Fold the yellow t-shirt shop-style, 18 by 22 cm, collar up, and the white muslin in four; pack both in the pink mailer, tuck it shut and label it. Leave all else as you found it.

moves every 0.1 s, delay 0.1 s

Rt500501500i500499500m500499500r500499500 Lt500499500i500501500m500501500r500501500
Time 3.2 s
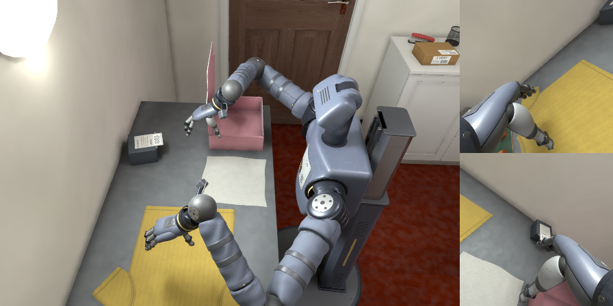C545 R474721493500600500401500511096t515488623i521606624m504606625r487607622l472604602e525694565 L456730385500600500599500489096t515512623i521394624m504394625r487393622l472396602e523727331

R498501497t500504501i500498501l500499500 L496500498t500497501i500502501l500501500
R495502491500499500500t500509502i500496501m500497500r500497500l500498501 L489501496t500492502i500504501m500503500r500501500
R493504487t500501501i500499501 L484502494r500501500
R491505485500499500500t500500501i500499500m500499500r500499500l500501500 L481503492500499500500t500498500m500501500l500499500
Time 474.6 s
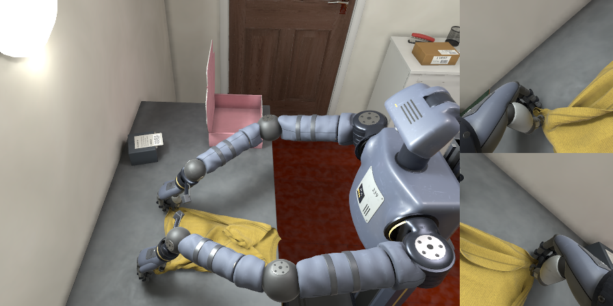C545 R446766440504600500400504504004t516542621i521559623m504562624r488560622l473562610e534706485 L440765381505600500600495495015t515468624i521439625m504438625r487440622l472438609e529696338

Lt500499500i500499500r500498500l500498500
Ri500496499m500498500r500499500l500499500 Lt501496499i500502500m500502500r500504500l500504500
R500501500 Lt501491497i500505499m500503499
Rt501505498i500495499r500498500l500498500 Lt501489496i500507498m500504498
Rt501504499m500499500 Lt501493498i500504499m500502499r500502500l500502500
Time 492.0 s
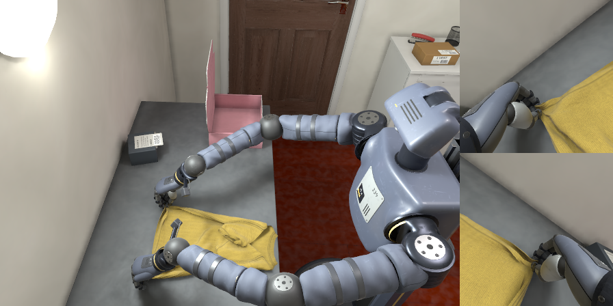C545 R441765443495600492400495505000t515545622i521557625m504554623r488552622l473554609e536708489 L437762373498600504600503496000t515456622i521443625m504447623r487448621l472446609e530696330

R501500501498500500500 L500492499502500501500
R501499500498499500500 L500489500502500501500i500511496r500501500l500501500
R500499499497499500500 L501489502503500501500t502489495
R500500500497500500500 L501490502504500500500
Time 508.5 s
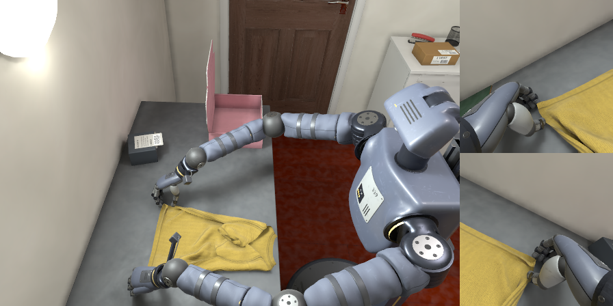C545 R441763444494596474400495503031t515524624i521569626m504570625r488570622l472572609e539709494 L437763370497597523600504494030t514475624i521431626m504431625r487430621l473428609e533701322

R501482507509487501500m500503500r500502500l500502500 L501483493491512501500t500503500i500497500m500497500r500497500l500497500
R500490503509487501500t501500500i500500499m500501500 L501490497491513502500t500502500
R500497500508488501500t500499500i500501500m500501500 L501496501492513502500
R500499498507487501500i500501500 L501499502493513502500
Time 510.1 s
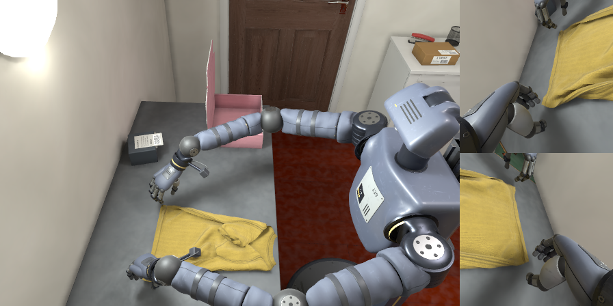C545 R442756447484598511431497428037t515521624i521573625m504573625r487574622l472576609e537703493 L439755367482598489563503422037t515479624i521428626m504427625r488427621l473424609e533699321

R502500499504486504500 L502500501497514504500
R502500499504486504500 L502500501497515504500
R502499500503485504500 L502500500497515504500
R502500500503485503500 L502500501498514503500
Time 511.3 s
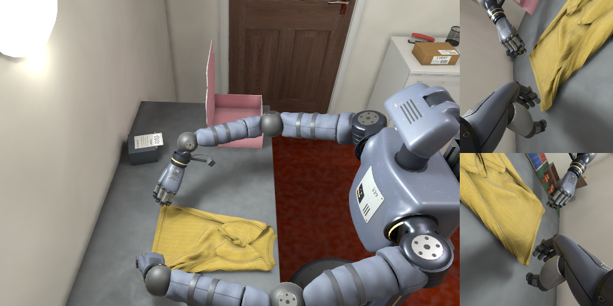C545 R443756446463593507482500402037t515521624i521573625m504573625r487574622l472576609e537706492 L440755368464593496510500400037t515479624i521428626m504427625r488427621l473424609e532702327

Rt500501500i500499500r500499500l500499500 Lt500499500l500501500
R499502500499500500500 L499502500501500501500
R498506501498500500500m500499500 L498506501502500501500i500501500m500501500
R498510501497500501500t500503500i500499500r500498500l500498500 L498509502503500500500t500497500i500503500r500502500l500502500
R498511500496500501500t501509498i500496499m500498499r500497500l500497500 L498511503504500500500t501492498i499505499m501503499r500503500l500503500
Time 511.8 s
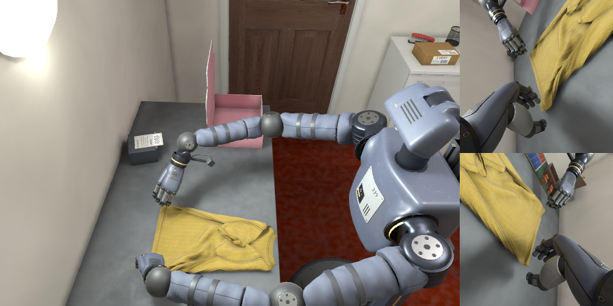C545 R443757446463593506482499402036t515522624i521572625m504573625r488573622l472575609e537707491 L439756368463593498510501400036t515478624i521428626m504428625r488427621l473425609e532703328

R497511500495500501500t500503500i500499500m500499500 L498511503505500500500t500497500i500502500m500501500
R497511500495500501500t500507499i500496500m500498500r500497500l500498500 L498511502505500501500t500492498i500504499m500503499r500503500l500502500
R497510500496500501500t500498501i500501501m500501501 L498511502504500501500t500501500i500501500m500500501
R498509500497500501500t500505499i500497500m500498500r500499500l500499500 L498510502503500500500t500494499i500504499m500502500r500504500l500504500
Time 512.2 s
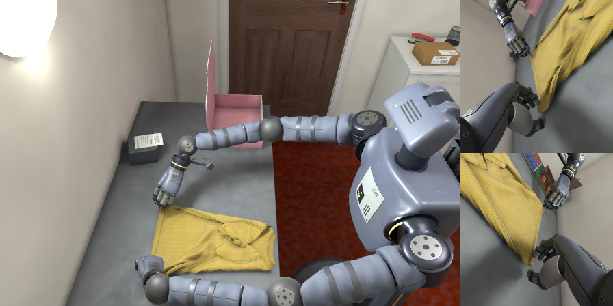C545 R442762446462592499482492402028t515527624i521570625m504571625r488570622l472572609e537711489 L438761370462593504510508401027t515473624i521432625m504430625r488430621l473428609e532706332

R499507500t500497501i499500500m500501500r500499500l500498500 L499506502502500500500t500501501i500500501m501500500r500505500l500505500
R500504500499500500500i500499500m500497500r500501500l500499500 L500502501t500494499i500503499m500502499
R500500500m500498500r500501500 Lt500505501i500498500m500501500r500497500l500498500
Rt500497500 Li500498500r500496500
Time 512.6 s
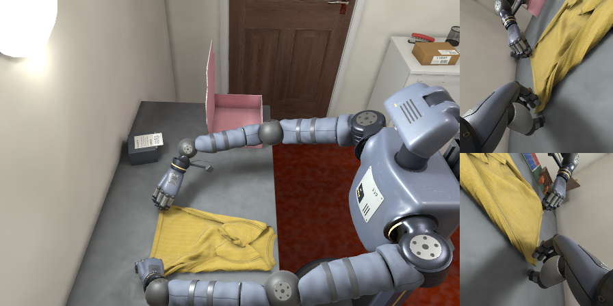C545 R441764446461592496482488402026t515528624i521568625m504570625r488568622l472570609e537713487 L438764371462592507510511401022t515470623i521434625m504431625r488435621l472433609e531707336

Rt500497500 Li500497501
Rt500497500r500499500 L500501500
Rt500498500i500499500l500499500 L500502500l500501500
R500501499t500502500i500498500r500493500l500494500 L500502501t500498500i500501500r500505500l500505500
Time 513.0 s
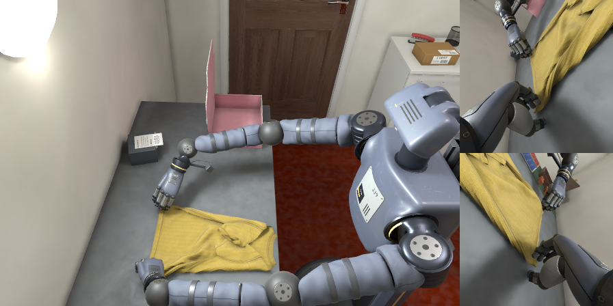C545 R441764446461592496482488402027t515526624i521568626m504568625r488569622l472570609e537713487 L438764370462592507510511401027t515474624i521432625m504432625r488431621l472430609e531707336

Rt501509499i500495499m500498500r500494500 L499502502t500492498i500504499m500502499
R499501498t502514497i500493498m500497499 L499502502t501487497i500506498m500503499
R499500498t502517495i500491497m500495498r500498500l500498500 L500501503t502484496i500508498m500504499r500502500
R500499498t501510497i500495499m500496499r500498500l500498500 Lt501491498i500504499l500501500
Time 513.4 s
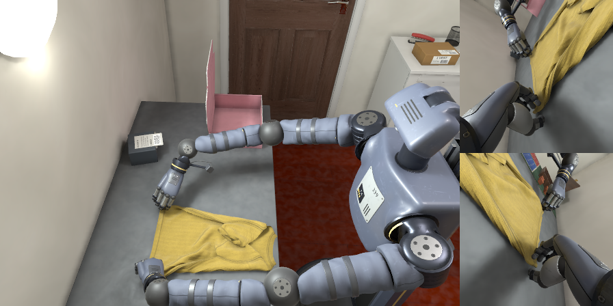C545 R441765445461592496482488402017t515533623i521563625m504567625r488563622l472565609e537713487 L437765371462592507510511401018t515467623i521435624m504434624r488436621l472434609e531706339

R500499498t500507498i500496499m500496499r500498500 L501499501t501493498i500504499m500503499r500502500l500502500
R500500498t499491504i500503502m500499501r500497500l500498500 L501499502t499507504i500499502m500502501r500504500l500504500
R500500498t499492504i500501502m500498501l500498500 L500500502r500504500l500504500
R500501498t499494504r500497500l500496500 L499501502t499506504i500499502m500502502r500504500l500504500
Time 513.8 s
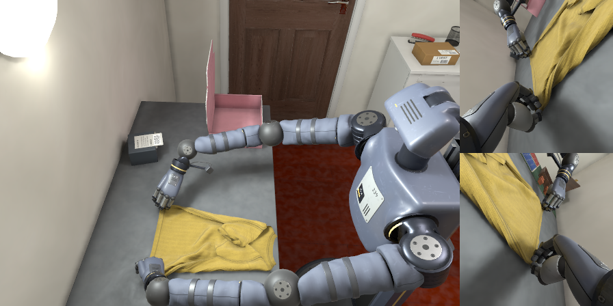C545 R441765444461592496482488402003t516542621i521558623m504562624r488561622l472563609e537713486 L438765372462592507510511401005t516459621i521440624m504437624r488438621l472436609e531707338

R499502498t500501502i500497501m500497501r500497500 L500501503t499499501i500503501m500504501r500504500l500504500
R499501498t500504500i500496500m500496500r500495500l501494500 L500502502t500496500i500504500m500505500r500505500l500505500
R499502497t500506500i500495500m500496500r500495500l501494500 L499502501t500494500i500506500m500506500r500505500l500505500
Rt500506500i500494500m500495500r500495500l500494500 Li500506500m500506500r500505500l500506500
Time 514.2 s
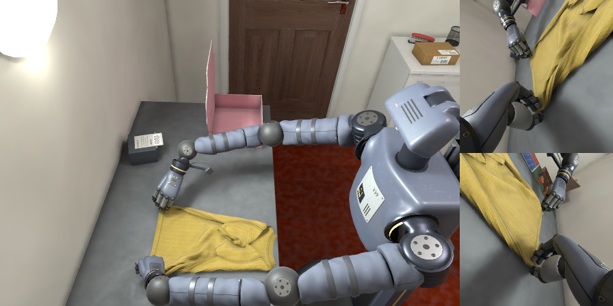C545 R441765444461592496482488402006t515537625i521558626m504559625r488557622l472558609e537713486 L438765373462592507510511401007t515463624i521441626m504441626r488444622l472442609e531706339

R500501499i500495500m500496500r500495500l500494500 Lt500496500i500506500m500505500r500505500l500506500
Rt501507499i500494499m500495500r500495500l500495500 Lt500494499i500507499m500506499r500505500l501506500
Ri500493498m500495500r500495500 Li500508498m500506499r500505500
Rm500495500 Lt500494499i500503499m500505500
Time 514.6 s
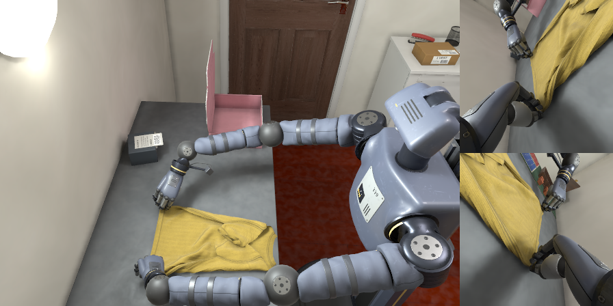C545 R441765443461592496482488402000t514541625i521553626m504554625r487550622l472551610e537713485 L437765373462592507510512401000t515459625i521446627m504448625r488450622l472449610e531706340

Rm500495500 Lt501494498i499506498m500501500
Ri499497499m500499499 Lt501487495i499510496m500502498
Rt502512496i499493498m500498498 Lt502480492i499514495m500503497
Rt503519492i498490496m501496497 Lt502479492i499515495m500504498
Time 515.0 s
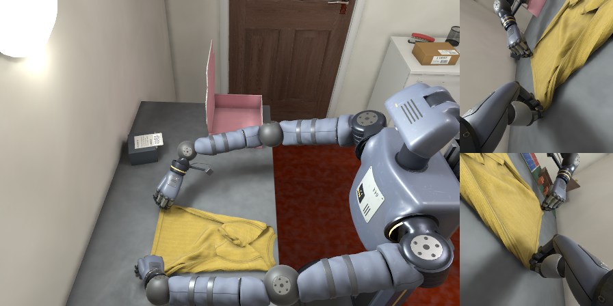C545 R441765443461592496482488402000t514542625i522551626m504550626r487547622l473549609e537713485 L437765373462592507510512401000t515459625i521446626m504451625r488453622l473451609e531706340

R500501500t503521492i499489496 L501501500500500500500
R500498500i499489495 L502499500
R500495499 L501496500t502480492
R500492498 L501493502m501503498
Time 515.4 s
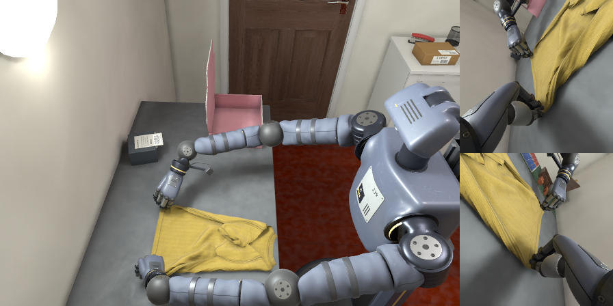C545 R441764443461592496482488402000t514546624i522551626m504550625r487547622l473549609e537713486 L438764373462592507510512401000t515457625i523447626m504452624r488453622l473451609e531707337

R500490498 L501491503t502480492
R500491497501500500500 L501491503499500500500i496514494
R499492496503500500500t503517493 L500492503498500500500
R499493495504500499500 L499493503497500500500i497515494
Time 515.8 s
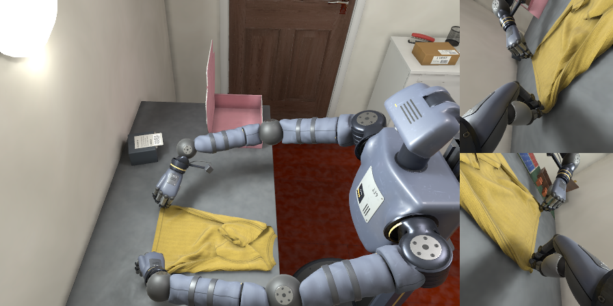C545 R441761442461592497482489402000t514547624i523552626m504551625r487547622l473549609e537711487 L438761374462592506510511401000t514456624i522447627m504452624r488453622l473451609e532707334

R499494496503500499500 L499494504497500500500
Rt502506497i498493498m500498499r500504500l500504500
hold
Rt501505498i498494498
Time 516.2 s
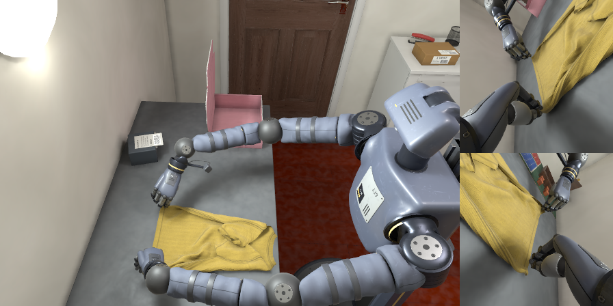C545 R440759441462593501482493402000t514546624i523552626m504551625r487548622l473550609e535709485 L438759375462592503510507401000t513455624i520446627m504451625r488453622l473451609e531705334

Rt501501499i499497499m500499500
Rt501500499i500499499m499500500
hold
Rt501501499m500501500
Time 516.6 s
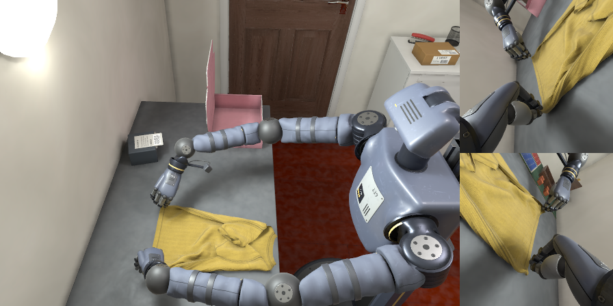C545 R440759441462593501482493402000t514543624i521551626m504550625r487551622l473553609e535709485 L438759375462592503510507401000t513455624i520446627m504451625r488453622l473451609e531705334

Rt501499499i500504500m500503500r500503500l500503500
R501500501t501496500i501507501m500505500r500505500l500505500
R501500502500500499500t501490500i501513501m500510500r500511500l500509500
Rt501494500i501510501m500506500r500506500l500506500
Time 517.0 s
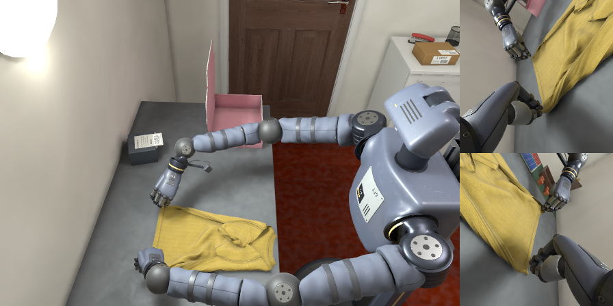C545 R440759441462593500482493402000t513539624i521550625m504553625r487553622l473555609e536709486 L438759375462593503510507401000t513455624i520446627m504451625r488453622l473451609e531705334

R500500501500500498500t500491500i500514500m500509500r500509500l500509500
R500501501499500498500t500496500i499506499m500504500r500504500l500505500
R500501502499500498500t501493500i499507499m500507500r500507500l500507500
R501502502500500497500l500505500
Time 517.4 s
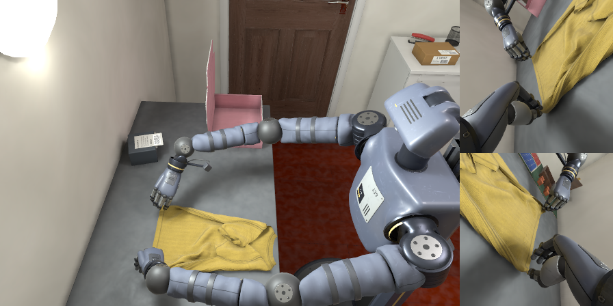C545 R441759441465593500481493402019t514530624i522564626m504563625r487563622l473565609e535709484 L438759375462593503510507401000t513455624i520446627m504451625r488453622l473451609e531705334

R501501502500500497500t501495501i500505500m500505501r500505500l500505500
R500503501499499498500t500496500i500504500m500505500r500504500l500504500
R500505501499499497500
R500508501500500497500t500498500i500502500r500503500l500503500
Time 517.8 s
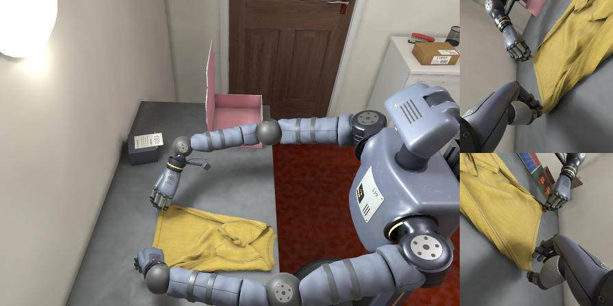C545 R441760442468595499482493402030t515524624i521569625m504569626r487569622l473571610e534708482 L438759375462592503510507401000t513455624i520446627m504451625r488453622l473451609e531705334

R500509502500500497500
R501509501499500497500
hold
R500501500
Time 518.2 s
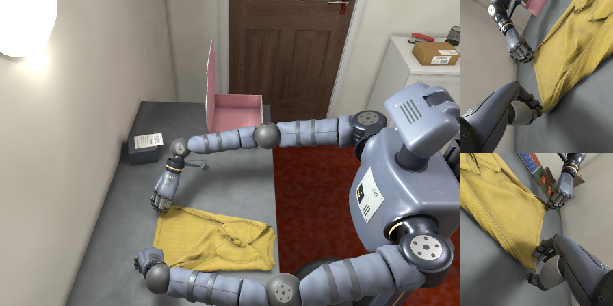C545 R441764443473596498482493402034t515522624i521571625m504571625r487572622l473574610e532708476 L438759375462592503510507401000t513455624i520446627m504451625r488453622l473451609e531705334

hold
R500500500
hold
R500502500501500499500
R500502500502500499500
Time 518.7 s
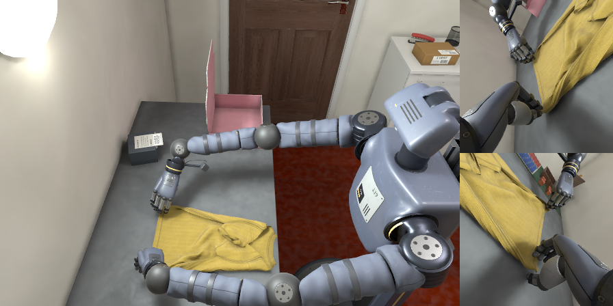C545 R441764443473596498482493402034t515522624i521571625m504571625r487572622l473574610e532708476 L438759375462592503510507401000t513455624i520446627m504451625r488453622l473451609e531705334

R500501499
R500501499t501503500i500499500r500494500l500494500
Rt501508499i500496499m501499500
R500502499t501513498i500494499m501497500r500495500
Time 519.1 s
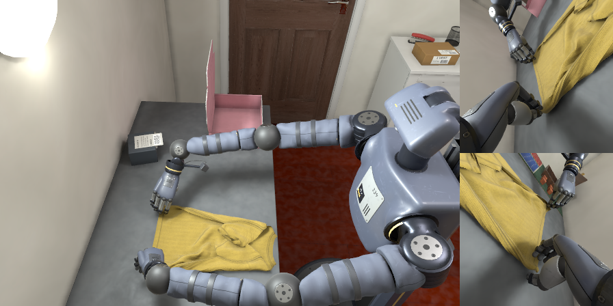C545 R441765443474597500482495402033t515523624i521570625m504571625r487569622l472571610e532707474 L438759375462592503510507401000t513455624i520446627m504451625r488453622l473451609e531705334

Rt501517496i499491498m500495499r500497500l500497500
R500501499t501515495i499492498m500495498r500497500
R499501500t501509497i500493499m500495499r500497500l500497500
R499501500t500501500i500498500m500498500r500497500l500497500
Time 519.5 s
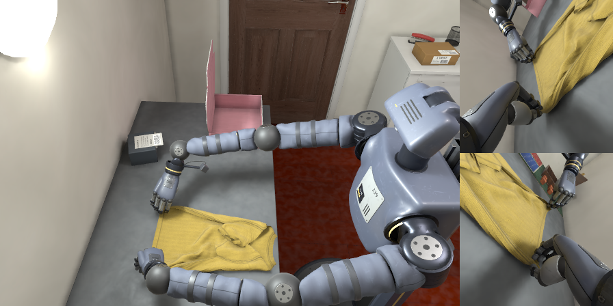C545 R441765442474597500482495402007t516541620i520561623m504566624r487564622l472567610e532707474 L438759375462592503510507401000t513455624i520446627m504451625r488453622l473451609e531705334

R500501500t500495503i500501501m500500501
Rt499494503m500500501r500497500l500497500
Rt500494502
R500502500t500496501
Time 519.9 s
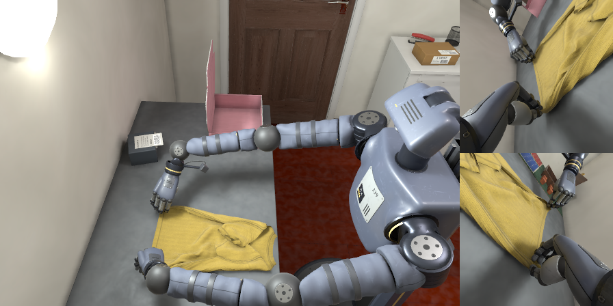C545 R441765442474597500482495402010t515537622i520560624m504565625r487561622l472563610e531707473 L438759375462592503510507401000t513455624i520446627m504451625r488453622l473451609e531705334

Rt500496501i501503501r500501500l500501500
Ri501505501m500501500r500501500l500500499
R500502499t500503500i500502501m500499500r500500499 L500500500
Rt501510497i500498499m500497499r500499500l500499500
R500502499t501514496i500495499m500496499
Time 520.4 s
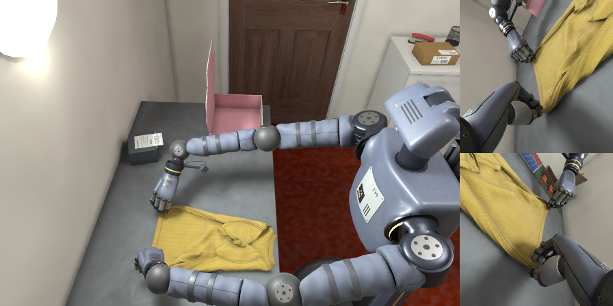C545 R441765442474597500481495402014t515534623i521562624m504565625r487561622l472563609e531707473 L438759375462592503510508401000t513455624i520446627m504451625r488453622l473451609e531705334

Rt501512496i500494499m500496499r500499500l500499500
R500501500l500499500
R500501500t501506498i500495499m500498500r500498500l500498500
Rt501507498i500495499m500498500r500498500
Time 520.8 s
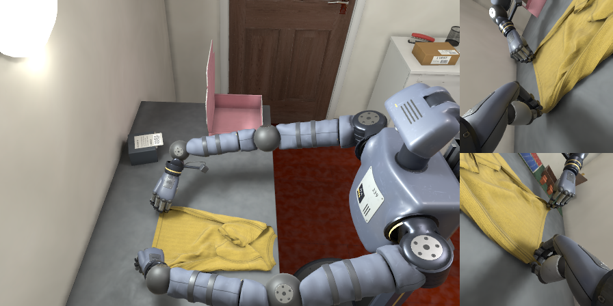C545 R441765442474597499482494402000t516544621i521559624m504560624r487559622l472561609e531707473 L438759375462592503510507401000t513455624i520446627m504451625r488453622l473451609e531705334

R500501499t501507497r500498500l500498500
Rt501508497i500494498m500497499r500498500
R500502499i500493498l500498500
hold
R500501498r500499500
hold
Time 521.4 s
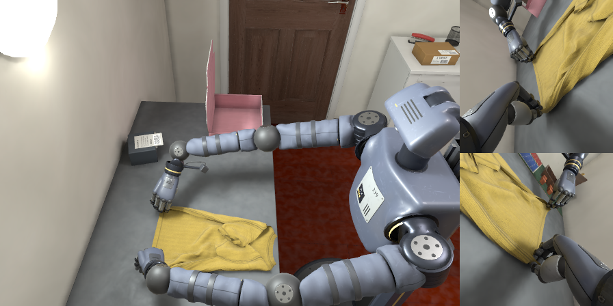C545 R441765441474597500481495402000t517544621i521558624m504559624r487557622l472558609e531707473 L438759375462592503510507401000t513455624i520446627m504451625r488453622l473451609e531705334

R500501499t500509496m500498499
hold
hold
Ri499493498
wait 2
Rm500498500
R500499499501500501500 L500499502499500500500
R501497498 L499497505497500500500
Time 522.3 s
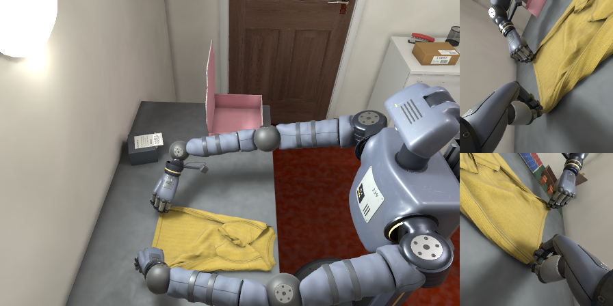C545 R441765441474596500482495402000t516544621i521558624m504558624r487556622l472558609e531707473 L438759375462593503510507401000t513455624i520446627m504451625r488453622l473451609e531705334

R501494498501500502500t501510496m500498499r500499500l500499500 L499495508496500500500
R501492498502500502500 L500495509497500499500
R501492496 L500496510497501499500
R500492495500500502500m500498499 L500498509496500500500
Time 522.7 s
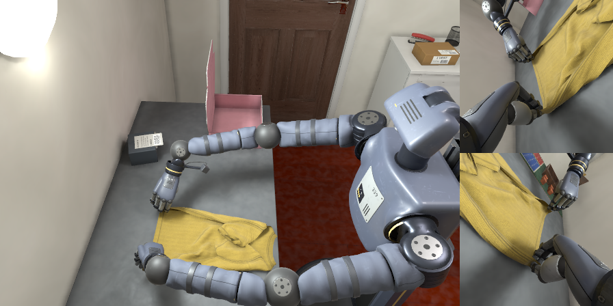C545 R441762440471596502482497402000t516544621i521558625m504558624r487555622l472557609e533708477 L437757379463593499510503400000t513455624i520446627m504451625r488453622l473451609e530703337

R500492495 L500500510496500500500
R500492496501500501500 L500500511497500500500
R499491496 L500500512497500500500
R499492495500500501500 L500502511497500500500
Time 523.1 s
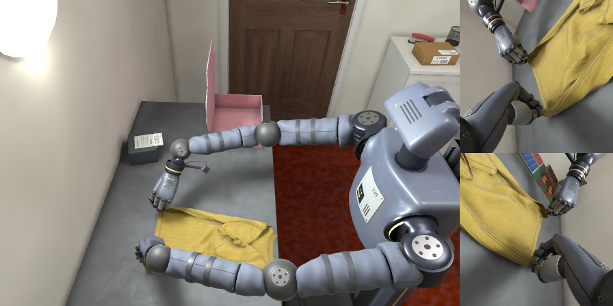C545 R441759438469595503482497402000t516544621i521558625m504557624r487555622l472557609e533707479 L437757383463593494509497400000t513455624i520446627m504451625r488453622l473451609e530702341

R500493493 L500503510
R499494494 L500503510
R499495493 L500503509
R499495492 L500505508
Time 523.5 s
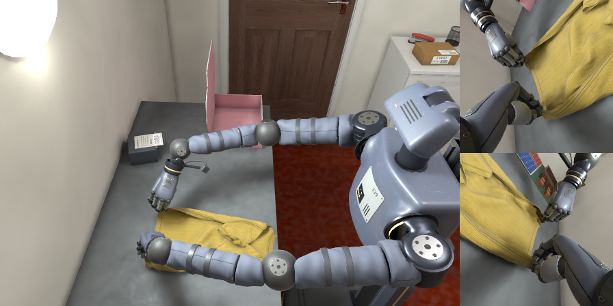C545 R440756435469595503482497402000t516544621i521558625m504557624r487555622l472557609e532706479 L437758388463593492509495401000t513455624i520446627m504451625r488453622l473451609e529701347

R499496492 L500506508
R499497492 L501507508
R499497492 L502507507
R499497492 L502508505
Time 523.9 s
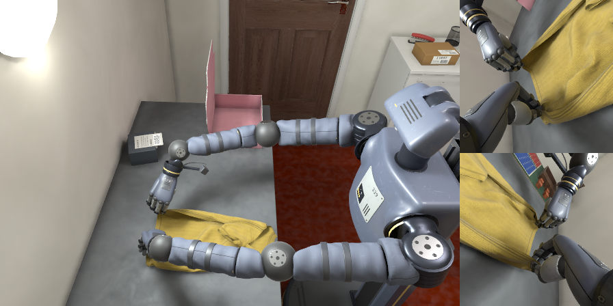C545 R440754432469595503482497402000t516544621i521558625m504557624r487555622l472557609e532705477 L437761391463593492509495401000t513455624i520446627m504451625r488453622l473451609e530701353

R499498494 L502506504
L501503502
R500500500
hold
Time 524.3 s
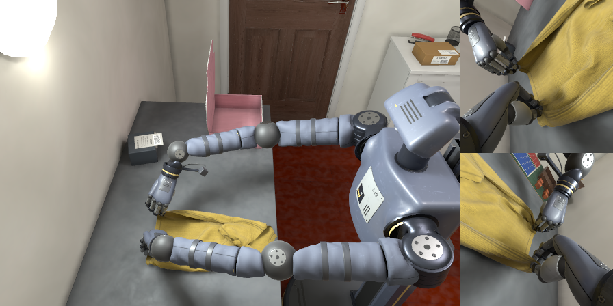C545 R440754430469595503482497402000t516544621i521558625m504557624r487555622l472557609e531704475 L438763392463593492509495401000t513455624i520446627m504451625r488453622l473451609e530702354

hold
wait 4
L497497501499499503500
L497496504498497506500
L500498506499497507500
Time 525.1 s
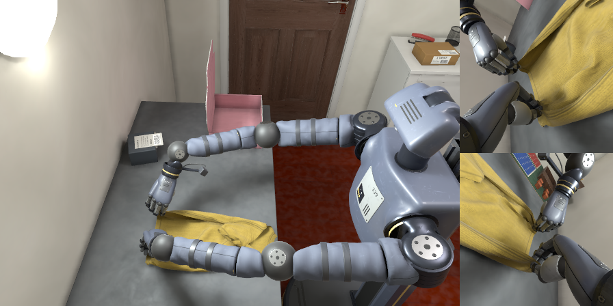C545 R440754430469595503482497402000t516544621i521558625m504557624r487555622l472557609e531705475 L437762392461592491510495401000t513455624i520446627m504451625r488453622l473451609e530703353

L500500507500498507500
L498500507500498506500
L498500508499498505500e499498497
L498501508
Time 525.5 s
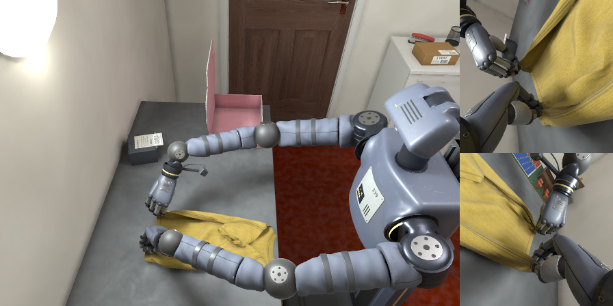C545 R440754430469595503482497402000t516544621i521558625m504557624r487555622l472557609e531705475 L436762395453587488515495401000t513455624i520446627m504451625r488453622l473451609e530706344

L498501507500499502500
hold
hold
L500500500
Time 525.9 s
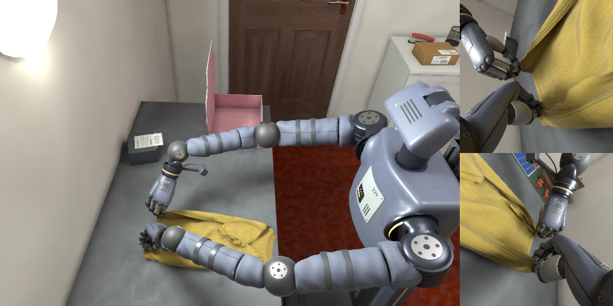C545 R440754430469595503482497402000t516544621i521558625m504557624r487555622l472557609e531704475 L435762398450586487517494402000t513455624i520446627m504451625r488453622l473451609e530705345

hold
hold
R500500499502500500500 L501498498501501500500
R500500498505501500500 L501496494502501499500
R500499497506501500500 L501495491502501499500
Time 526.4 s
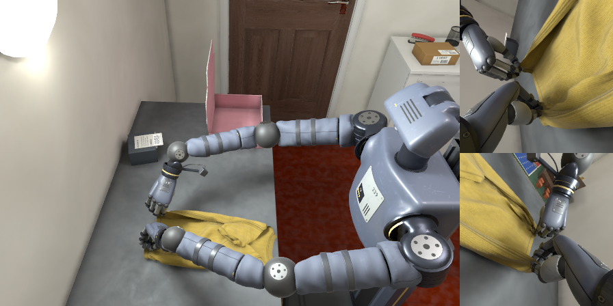C545 R440754430469595505482499402000t516544621i521558625m504557624r487555622l472557609e531704475 L436762397450586488516495401000t513455624i520446627m504451625r488453622l473451609e530705345

R500499497506501500500 L501495491502501499500
R500500497506501500500 L501495492503501499500
R499500496506501500500 L501495491503501499500
R500500495507501500500 L501496491503501499500
